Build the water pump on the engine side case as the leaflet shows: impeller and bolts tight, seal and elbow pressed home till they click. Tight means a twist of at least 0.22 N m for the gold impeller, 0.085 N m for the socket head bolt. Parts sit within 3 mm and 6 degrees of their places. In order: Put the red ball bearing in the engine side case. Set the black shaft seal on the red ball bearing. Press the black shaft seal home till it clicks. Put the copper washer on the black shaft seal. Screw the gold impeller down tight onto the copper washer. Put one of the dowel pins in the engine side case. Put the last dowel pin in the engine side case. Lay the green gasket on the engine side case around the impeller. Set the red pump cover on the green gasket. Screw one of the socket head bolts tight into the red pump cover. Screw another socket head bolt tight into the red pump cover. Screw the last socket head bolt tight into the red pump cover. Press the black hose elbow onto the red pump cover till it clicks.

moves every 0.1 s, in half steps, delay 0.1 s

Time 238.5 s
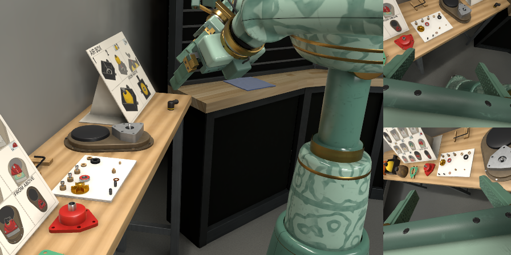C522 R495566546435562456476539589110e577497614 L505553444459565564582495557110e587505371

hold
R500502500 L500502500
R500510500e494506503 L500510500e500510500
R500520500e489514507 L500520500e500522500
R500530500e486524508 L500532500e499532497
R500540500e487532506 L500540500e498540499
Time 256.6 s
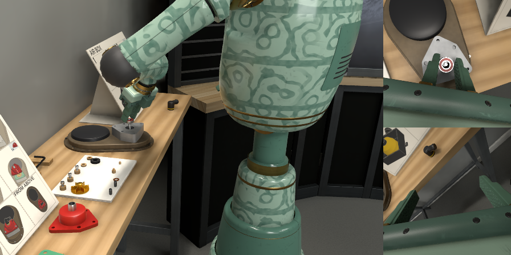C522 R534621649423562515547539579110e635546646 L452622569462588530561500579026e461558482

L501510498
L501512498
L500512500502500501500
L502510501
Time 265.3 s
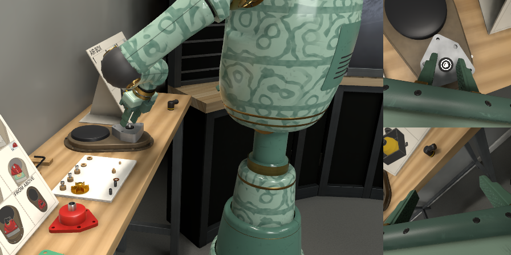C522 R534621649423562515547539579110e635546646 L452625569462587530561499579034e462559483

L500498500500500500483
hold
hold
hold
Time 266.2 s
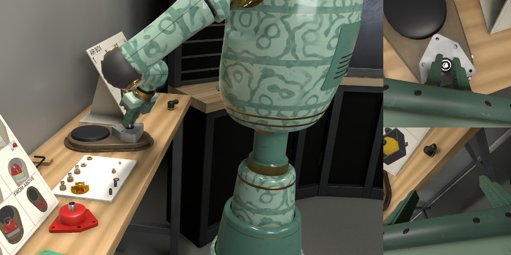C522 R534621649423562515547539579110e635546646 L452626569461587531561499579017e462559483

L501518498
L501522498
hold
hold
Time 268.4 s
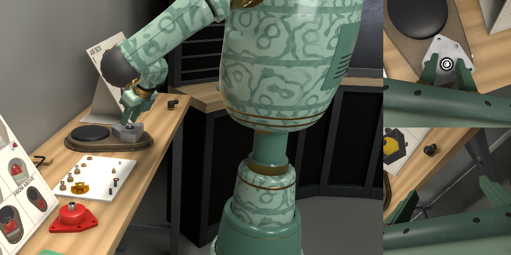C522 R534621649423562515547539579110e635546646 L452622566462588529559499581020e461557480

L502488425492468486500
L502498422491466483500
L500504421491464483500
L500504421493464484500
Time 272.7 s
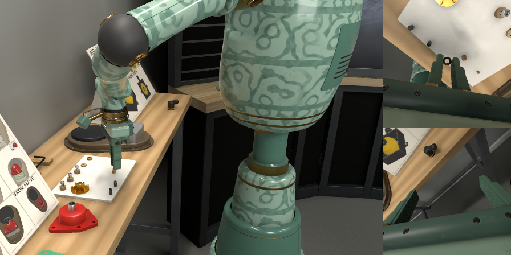C522 R534621649423562515547539579110e635546646 L453626503500600501453499588015e469535442

L500456567501464498500
L501474582501464498500
L501486586498464499500
L501494586498464499500
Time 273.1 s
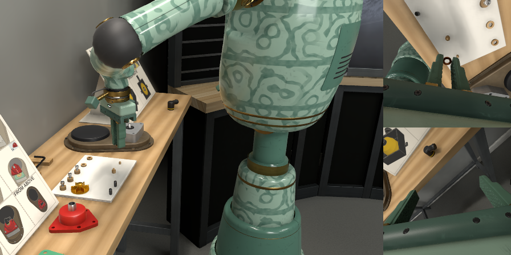C522 R534621649423562515547539579110e635546646 L453620519500600501432499573015e464541451

L502496584500466500500
L502496584500466500500
L501496586500466500500
L501496586500464500500
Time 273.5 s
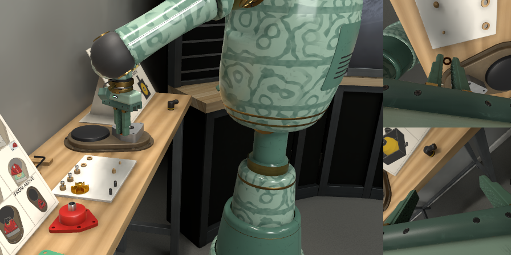C522 R534621649423562515547539579110e635546646 L453619537500600501416500554015e460549466

L502496584500464500500
L503496585500464500500
L502498584501466503500
L500502583501466503500
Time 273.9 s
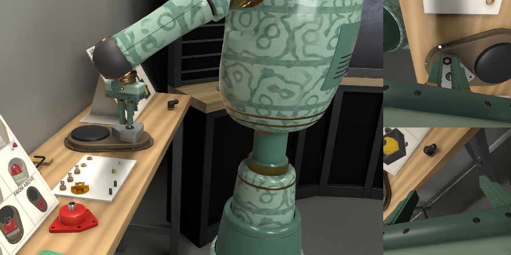C522 R534621649423562515547539579110e635546646 L453619555500600501405500530015e458553483

L501510577500468500500
L502518557500478500500
L502524532502490501500
L500518512502496501500
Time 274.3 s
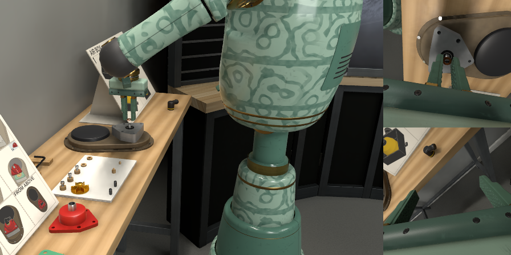C522 R534621649423562515547539579110e635546647 L453622567500600500401500514015e459556495

hold
hold
hold
hold
L498504499
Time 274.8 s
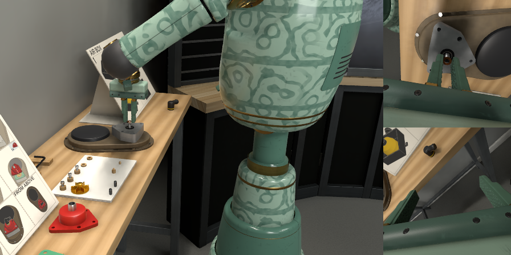C522 R534621649423562515547539579110e635546646 L453623567500600501401500513015e459557495

L498508499
L501510498
L503510499
L500512500
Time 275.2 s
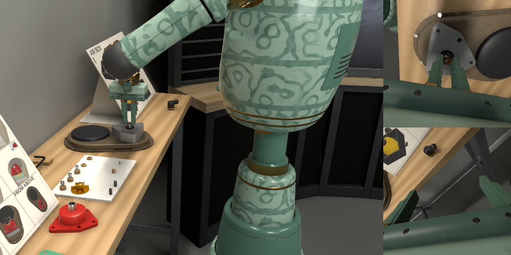C522 R534621649423562515547539579110e635546646 L453625567500600501401500513015e460558496

L500512500
L500510500
L500508500
L500506500
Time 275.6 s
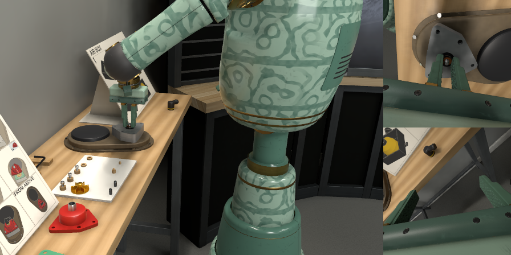C522 R534621649423562515547539579110e635546646 L453628567500600501401500514015e461559496

hold
hold
L501500498500500500506
hold
hold
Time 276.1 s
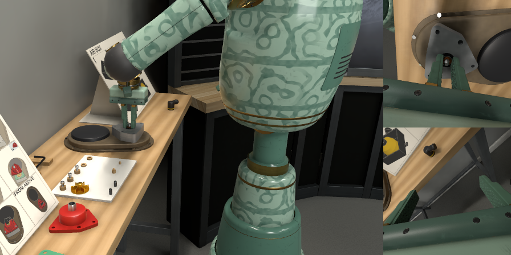C522 R534621649423562515547539579110e635546646 L453628567500600501401500513021e461559496

L500500500
L499492497
L496468486500498500500
L493452468500492500504
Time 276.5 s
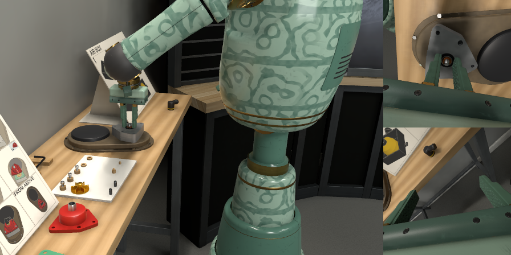C522 R534621649423562515547539579110e635546646 L453625566500600501401500513021e460558495

L484460440500480500500
L479480418500468500500
L476494407500462500500
L476500407500460500500
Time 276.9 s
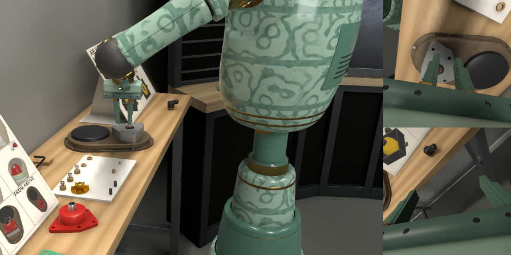C522 R534621649423562515547539579110e635546646 L449620551499600501400499493025e458553479

L477504408498460499500
L477504408498462499500
L477504408501462498500
L476506407501462498500
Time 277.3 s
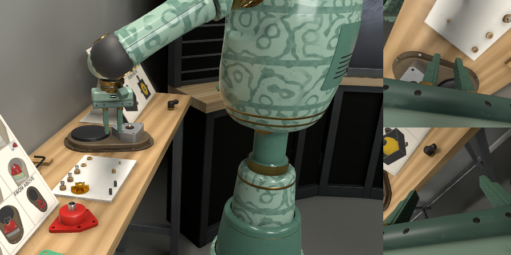C522 R534621649423562515547539579110e635546646 L445621532500600501406500465025e461548463

L476504407500460500500
L476504407498462499500
L477504408498462499500
L477504408500462500500
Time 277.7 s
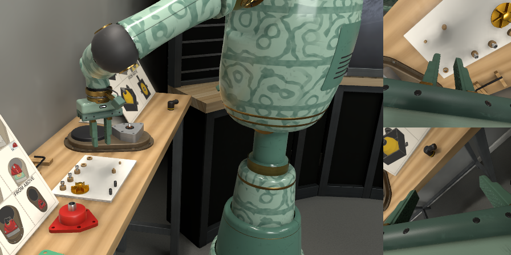C522 R534621649423562515547539579110e635546646 L440622512500600501420501440025e465540449

L477506408500462500500
L475508409500462500500
L476514410500460500500
L479522421500464500500
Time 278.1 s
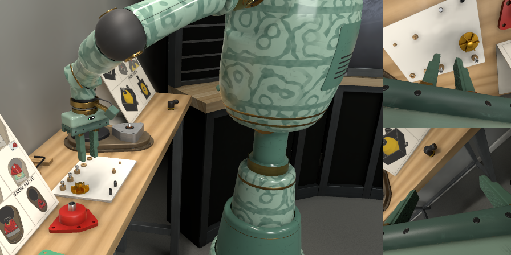C522 R534621649423562515547539579110e635546646 L435624493500600501440501420025e469532440

L487530446500478500500
L494532471500490500500
L499518490500496500500
L501506498
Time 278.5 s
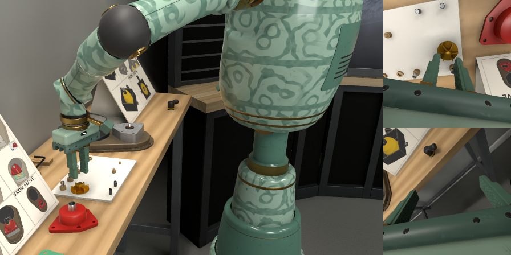C522 R534621649423562515547539579110e635546646 L433630485500600501449501414025e470532439

hold
hold
L499514502
L497530501499502502500
L499532502
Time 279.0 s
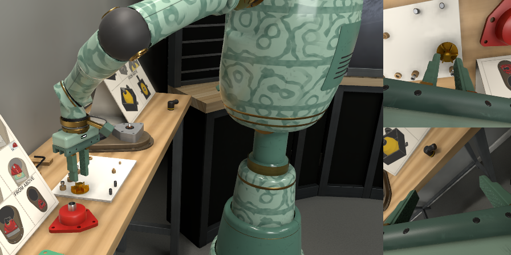C522 R534621649423562515547539579110e635546646 L433633486500600501449501414025e470534440

L500522500
L500510500
hold
hold
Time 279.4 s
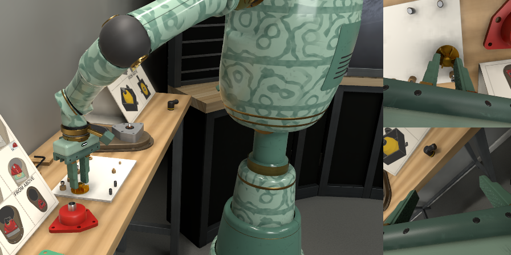C522 R534621649423562515547539579110e635546646 L433636486499600501448500414025e470536441

L500500500
L500500500500500500475
hold
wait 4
L500468500
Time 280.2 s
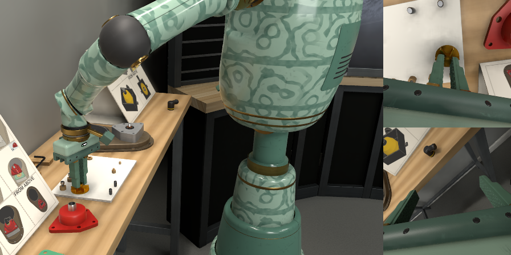C522 R534621649423562515547539579110e635546646 L433636486499600501448500414012e470537441

L501438503
L505418519500492500500
L512418542499484497500
L520438569499480497500
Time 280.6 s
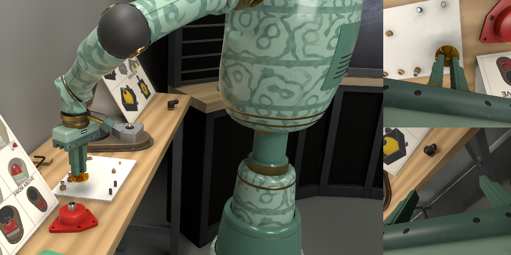C522 R534621649423562515547539579110e635546646 L434623488499600501452500412012e470529438

L524464590499480497500
L526482601500480500500
L527490604500480500500
L528496602500480500500
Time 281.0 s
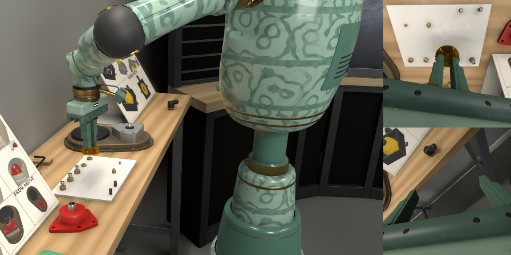C522 R534621649423562515547539579110e635546646 L438616507500600501465500406012e465537446

L527496604500480500500
L525496603500482500500
L527496604500482500500
L529496605502480501500
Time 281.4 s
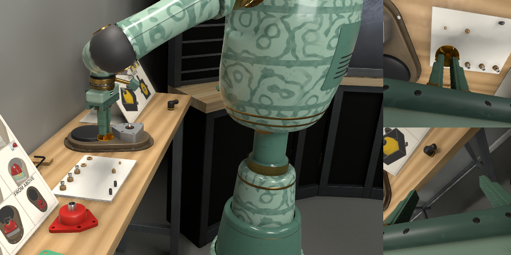C522 R534621649423562515547539579110e635546646 L443615529500600500478500402012e460546462

L528496602502480501500
L528496602500480500500
L526498601500480500500
L526502599502482501500
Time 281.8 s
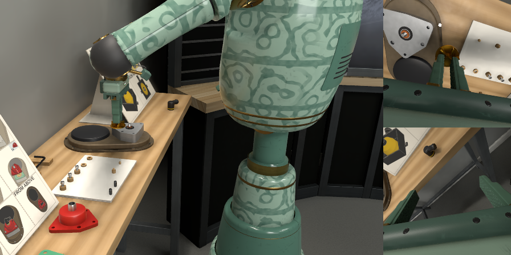C522 R534621649423562515547539579110e635546646 L449615550500600500493500400012e457552481

L524508590502484501500
L518516564502488501500
L510524534
L503518511
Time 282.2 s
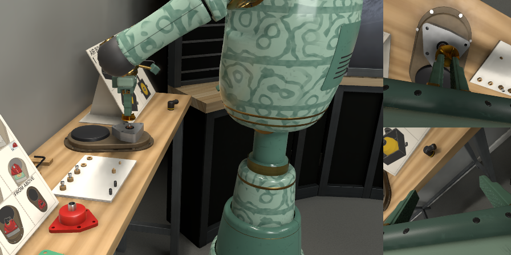C522 R534621649423562515547539579110e635546646 L453617567499600500504500400012e459556495

hold
hold
hold
hold
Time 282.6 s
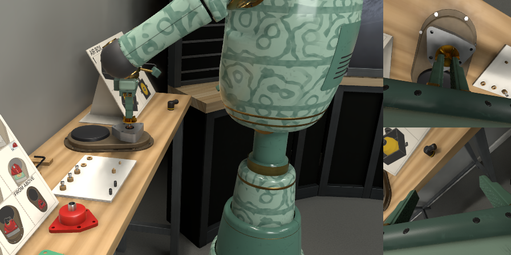C522 R534621649423562515547539579110e635546646 L453619568499600501503501400012e459556495

L501502498498498499500
L501506498
L500510500500500500500
L500512500
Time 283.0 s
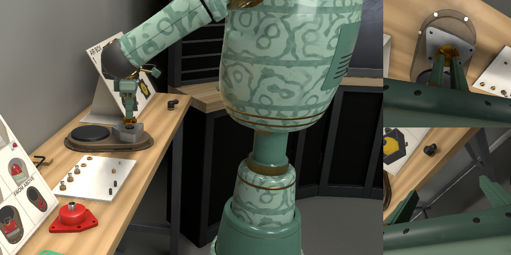C522 R534621649423562515547539579110e635546646 L453620567500600500504500400012e459557495

L500510500
L500510500
L501510498
hold
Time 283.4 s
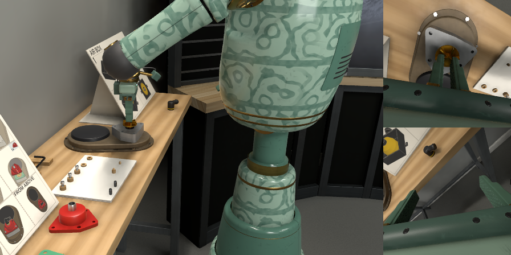C522 R534621649423562515547539579110e635546646 L453623568499600501504501400013e460558495

hold
L503502499500546500500
L503502499500592500500
L501502498500612500500
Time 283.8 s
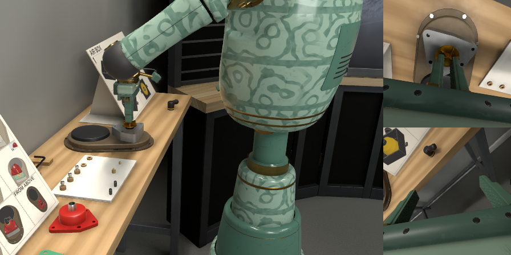C522 R534621649423562515547539579110e635546646 L453623568499600501473501404012e460557495

L501502498500610500500
L501502498500608500500
L501502498500608500500
L501502498500606500500
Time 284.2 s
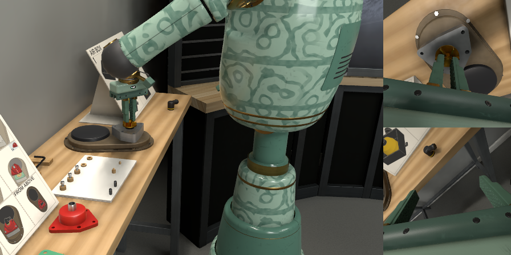C522 R534621649423562515547539579110e635546646 L453623568500600501413500451012e459557496

L501502498499606502500
L499502497499608502500
L499500497500608500500
L499500497500608500500
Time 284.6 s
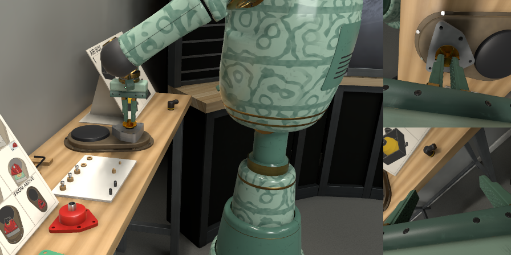C522 R534621649423562515547539579110e635546646 L453623568500600501403500526012e458556496

L499500497499606502500
L499500497499606502500
L497500498499606502500
L497500498500606500500
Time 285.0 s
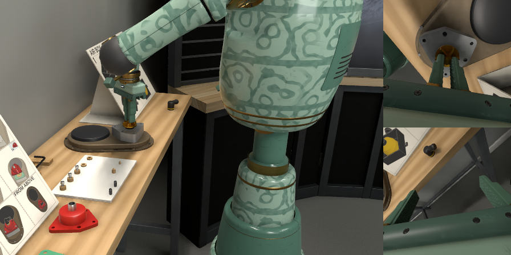C522 R534621649423562515547539579110e635546646 L453623568500600501449499586012e458555496

L497500498500606500500
L497500498499606502500
L497502498501608503500
L497502501502608501500
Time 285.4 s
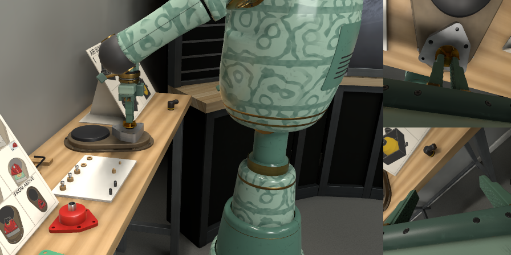C522 R534621649423562515547539579110e635546646 L454623567500600501524499597012e457554496

L497502501500606500500
L497502501500606500500
L497502501500606500500
L497500501502608501500
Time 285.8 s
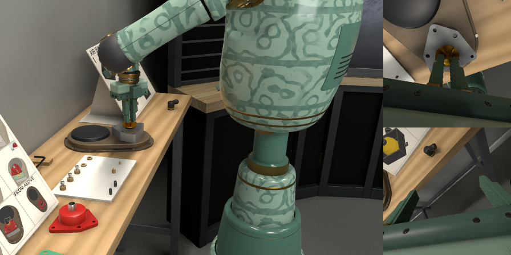C522 R534621649423562515547539579110e635546646 L453623567500600500585500553012e457553496

L497500501502608501500
L499500502500608500500
L499502502500598500510
L499500502502564501500
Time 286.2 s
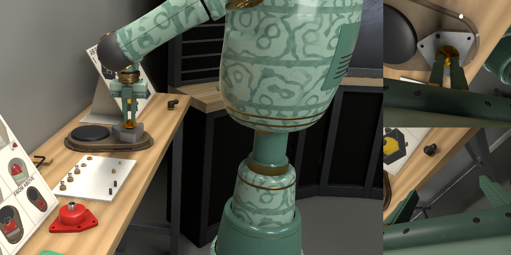C522 R534621649423562515547539579110e635546646 L453623567500600500598500481012e456553496

hold
L499500502500504500500
hold
hold
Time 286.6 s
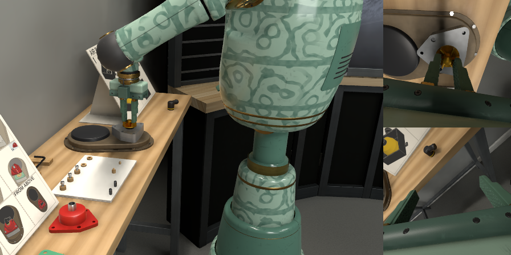C522 R534621649423562515547539579110e635546646 L453623567500600500595500469022e456553496

L500500500500492500500
L501500498500454500500
L501500498500414500500
L500500500500394500500
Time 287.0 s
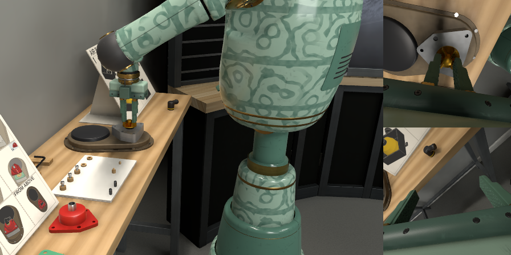C522 R534621649423562515547539579110e635546646 L453623567500600500600500501022e457553496

L500498500500390500500
L502498501500390500500
L500500500500388500500
L500500500499390502500
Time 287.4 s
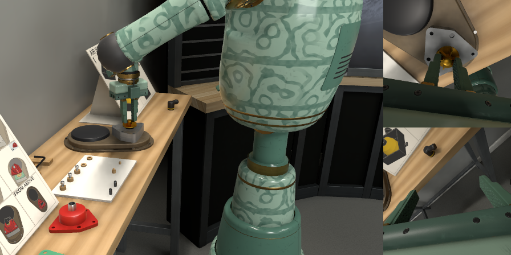C522 R534621649423562515547539579110e635546646 L453623568500600501569500572022e457553496

L501498498499390502500
L503498499500388500500
L500500500500390500500
L500500500500390500500
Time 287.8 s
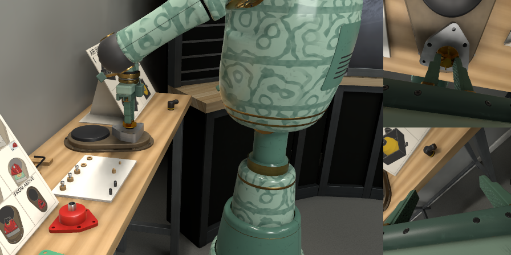C522 R534621649423562515547539579110e635546646 L453623568500600500496499600022e457554496

L501500498500390500500
L501500498500390500500
L500500500500388500500
L500498500500388500500
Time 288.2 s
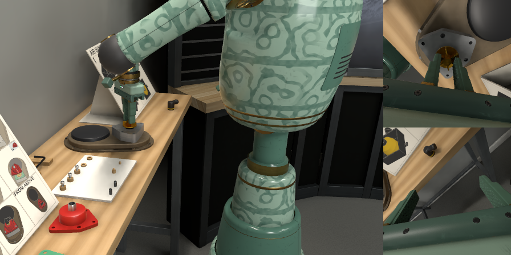C522 R534621649423562515547539579110e635546646 L453623567499600501425499566022e458554496

L500498500500390500500e505510499
L500498500500388500500
L501500498500390500500
L500500500500390500500
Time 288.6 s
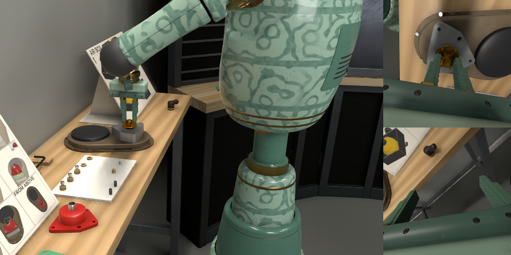C522 R534621649423562515547539579110e635546647 L453623567499600501400499492022e458556496

L500500500500388500500
L500498500500388500500
L501498498500388500500
L501500498500390500500
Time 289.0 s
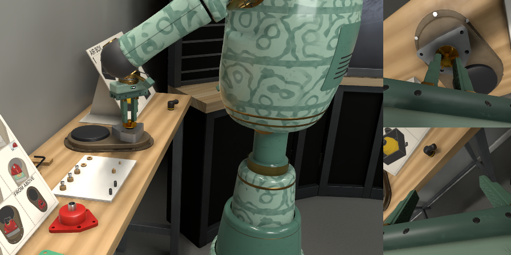C522 R534621649423562515547539579110e635546647 L453623567499600500437500422022e459557496

L500500500500390500500
L500500500500390500500
L500498500500396500500
L500500500500432500500
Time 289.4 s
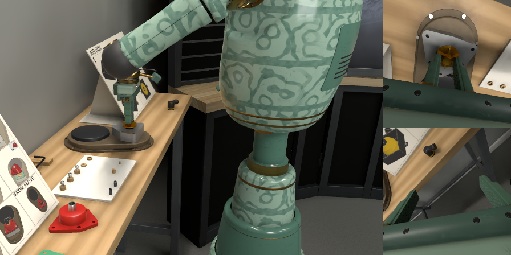C522 R534621649423562515547539579110e635546647 L453623567499600500510500400022e459557496

hold
hold
L501498498502500501477
hold
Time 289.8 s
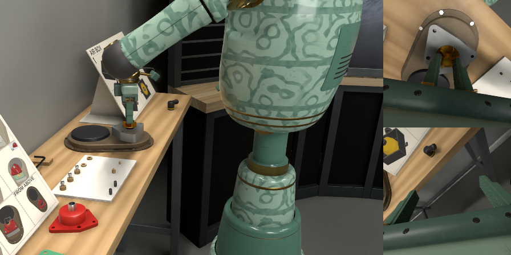C522 R534621649423562515547539579110e635546647 L453623567499600500522501402021e459557496

L500500500500500500500
hold
hold
hold
L500500500500546500500
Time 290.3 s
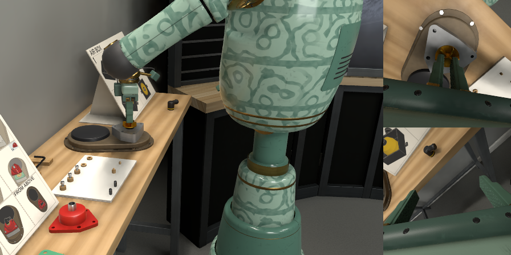C522 R534621649423562515547539579110e635546647 L453623567499600500522501402012e459557496

L500500500500590500500
L500500500500610500500
L501500498500612500500
L501500498500610500500
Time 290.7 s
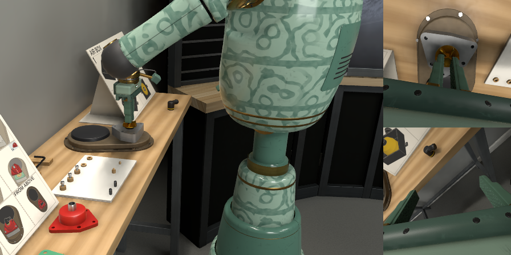C522 R534621649423562515547539579110e635546647 L453623568499600501462500408012e459557496

L501500498500612500500
L501500498500612500500
L501500498500612500500
L501500498500610500500
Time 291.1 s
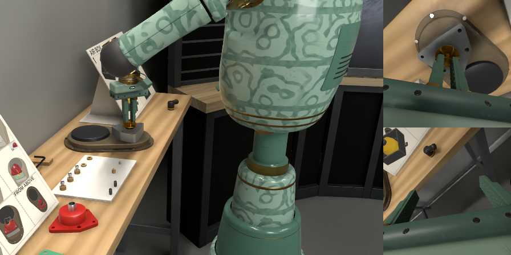C522 R534621649423562515547539579110e635546647 L453623568500600501407500464012e458556496

L499500497499610502500
L499500497499612502500
L499500497500610500500
L498500499500610500500
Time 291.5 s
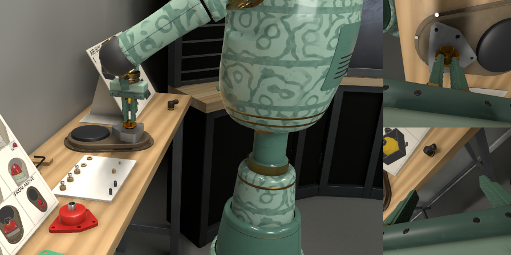C522 R534621649423562515547539579110e635546647 L453623568500600501409499542012e458555496

L498500499499612502500
L498500499499612502500
L498500499500610500500
L498500499500612500500
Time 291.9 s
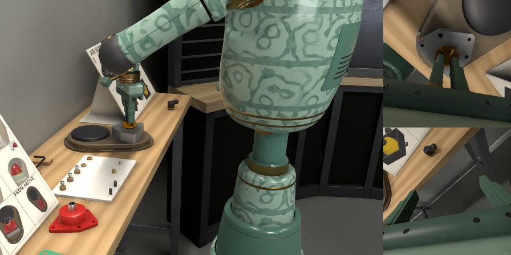C522 R534621649423562515547539579110e635546647 L453623568500600500467500595012e457554496

L498500499500612500500
L498500499502610501500
L498500499502610501500
L498500499500612500500
